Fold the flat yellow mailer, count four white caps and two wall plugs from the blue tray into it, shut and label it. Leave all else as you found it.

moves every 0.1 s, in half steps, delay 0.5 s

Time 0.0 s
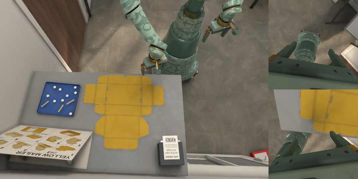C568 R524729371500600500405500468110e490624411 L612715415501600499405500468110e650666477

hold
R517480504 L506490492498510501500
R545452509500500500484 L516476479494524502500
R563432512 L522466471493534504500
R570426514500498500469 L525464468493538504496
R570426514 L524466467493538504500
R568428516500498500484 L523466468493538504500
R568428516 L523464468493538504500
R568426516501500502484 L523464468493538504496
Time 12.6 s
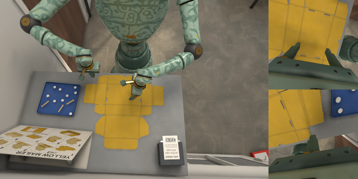C568 R437746370500600501400500504000e376672403 L493744344469595502504500600087e572695381

R510502497
R514502495
R516502495 L500530502
R512502495
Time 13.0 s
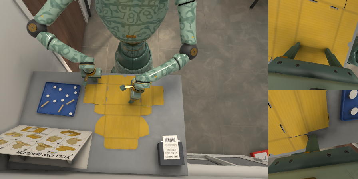C568 R436759370500600501400500503000e378679404 L492756343469595501503500600086e569700384

hold
hold
R508494498 L500528502
R508486498 L500526502
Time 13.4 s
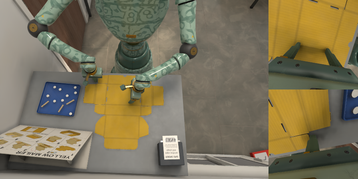C568 R438759370499600500400499503000e379680403 L492756343469595500503501600086e568700384

R512474497
R516468497
R522466497
R522470497
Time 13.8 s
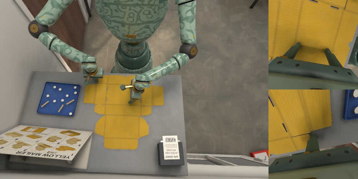C568 R439759370499600500400499503000e380680402 L492756343469595500503501600086e568700384

R502492498
R478520497
R474538498
R488540497
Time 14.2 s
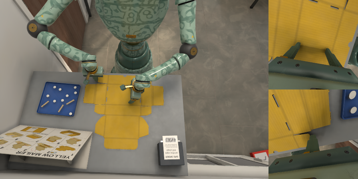C568 R439754370498600500400498503000e379678401 L492756343469595500503501600086e568700384

R506526498
R516506497
R514490497
R512478497
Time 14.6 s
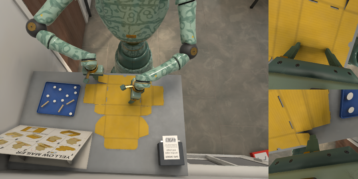C568 R439752370499600500400499503000e379677402 L492756343469595500503501600086e568700384

R516472497
R520470497
R524472497
R532474496
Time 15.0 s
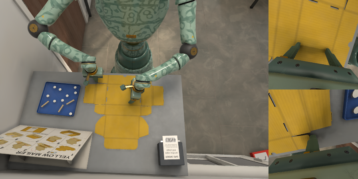C568 R439758370500600500400500503000e380679402 L492756343469595500503501600086e568700384

R548476495
R564482494
R574500496
R574516496 L500526502
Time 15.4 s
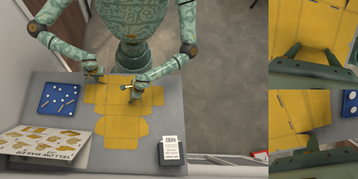C568 R441753370499600500400499504000e380677401 L492756343469595500503501600086e568700384

R564536496
R550550497
R530554496
R510542497
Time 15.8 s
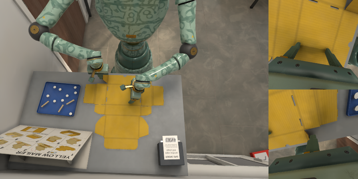C568 R448747369499600500400499503000e385676395 L492756343469595500503501600086e568700384

R490492495
R473454492
R460436474
R454442463
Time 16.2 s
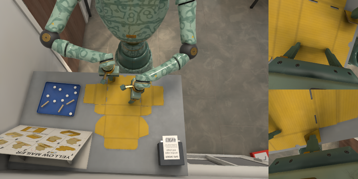C568 R464753369499600500400499503000e397682389 L492756343469595500503501600086e568700384

R453450455
R455456449
R452476433
R449498415
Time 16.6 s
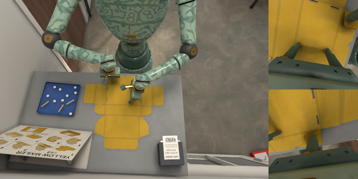C568 R463753368500600500400500503000e396681389 L492756343469595500503501600086e568700384

R450508407
R452510407
R452514407
R455524413
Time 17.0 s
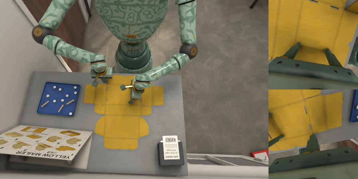C568 R454741360500600500400500503000e390673390 L492756343469595500503501600086e568700384

R464552434
R475576457
R487576477
R497560490498500500500
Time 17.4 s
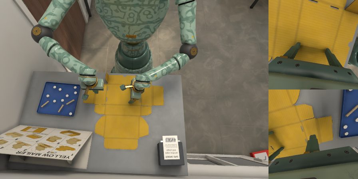C568 R444742344500600500400500503000e391672388 L492756343469595500503501600086e568700384

R508534496
R514514497
R516504497
R516504499
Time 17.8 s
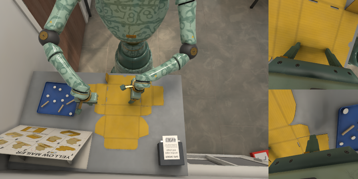C568 R435752328500600501400500503000e398677386 L492756343469595500503501600086e568700384

hold
hold
R508494498
R508486500
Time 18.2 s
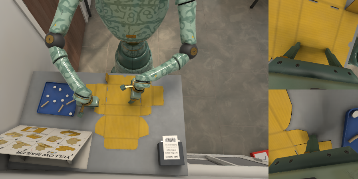C568 R436759326500600500400500503000e402681385 L492756343469595500503501600086e568700384

R512476499
R516472499
R522468499
R522470499
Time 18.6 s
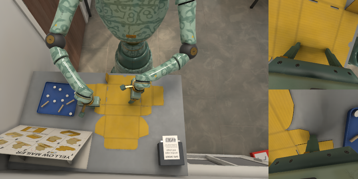C568 R437759326499600500400499503000e403681385 L492756343469595500503501600086e568700384

R500494498
R476522499
R474538500
R488540499
